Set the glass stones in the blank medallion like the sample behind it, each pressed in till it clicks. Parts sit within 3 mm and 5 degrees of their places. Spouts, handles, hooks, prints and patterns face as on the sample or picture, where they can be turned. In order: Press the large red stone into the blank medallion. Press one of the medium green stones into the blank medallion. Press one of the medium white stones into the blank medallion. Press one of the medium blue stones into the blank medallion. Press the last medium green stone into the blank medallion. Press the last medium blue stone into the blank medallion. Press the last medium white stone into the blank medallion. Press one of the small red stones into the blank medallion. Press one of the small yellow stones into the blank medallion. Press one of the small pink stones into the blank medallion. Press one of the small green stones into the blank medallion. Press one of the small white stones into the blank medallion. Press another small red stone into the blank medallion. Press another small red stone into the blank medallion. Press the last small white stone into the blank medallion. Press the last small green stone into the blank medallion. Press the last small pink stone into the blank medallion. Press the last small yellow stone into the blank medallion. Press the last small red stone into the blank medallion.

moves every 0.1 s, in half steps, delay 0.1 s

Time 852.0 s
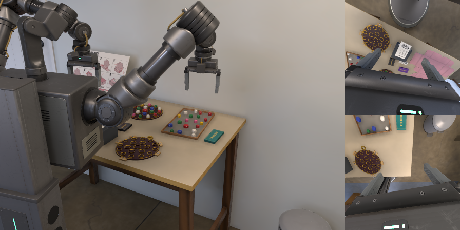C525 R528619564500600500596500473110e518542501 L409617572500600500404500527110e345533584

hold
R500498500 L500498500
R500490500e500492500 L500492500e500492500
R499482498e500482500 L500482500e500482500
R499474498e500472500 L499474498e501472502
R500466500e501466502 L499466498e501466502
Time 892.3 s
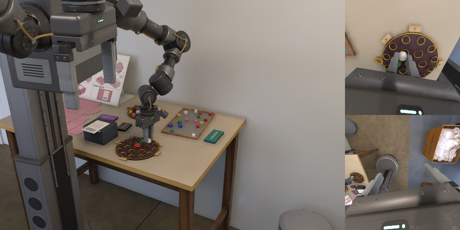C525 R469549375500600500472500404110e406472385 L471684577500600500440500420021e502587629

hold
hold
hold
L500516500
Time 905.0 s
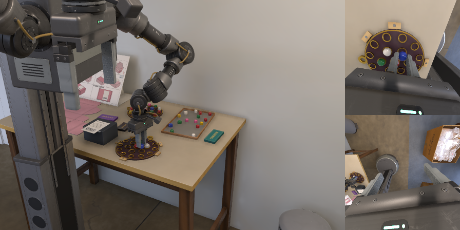C525 R469550375500600500472500404110e406472385 L464686567500600500439500421021e506596613

L501518502499500498500
L500512500
L500508500
hold
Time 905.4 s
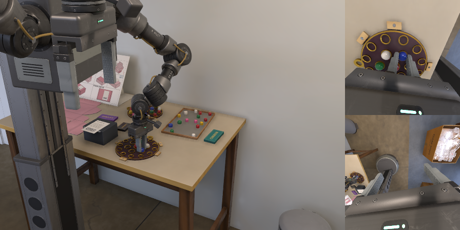C525 R469549375500600500472500404110e406472385 L464690567500600500439500421021e503597616

hold
L500506500
hold
hold
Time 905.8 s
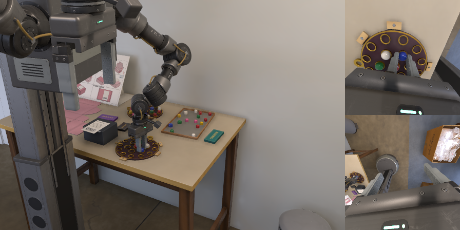C525 R468550375500600500472500404110e406472385 L464690567500600500439500421021e503597616

L500510500
L500512500
hold
hold
L500512500
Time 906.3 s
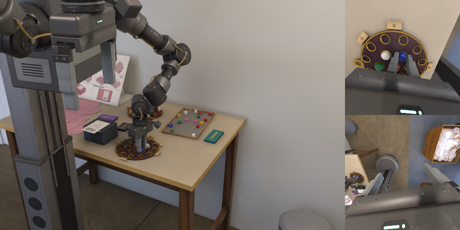C525 R468550375500600500472500404110e406472385 L464691567500600500439500421021e503597616

L500514500
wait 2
L500508500
L500500500500500500510
hold
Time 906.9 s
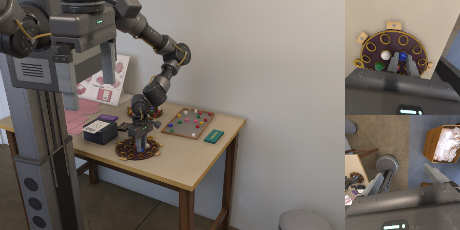C525 R468550375500600500472500404110e406472385 L464691567500600500439500421021e503597616

hold
hold
hold
hold
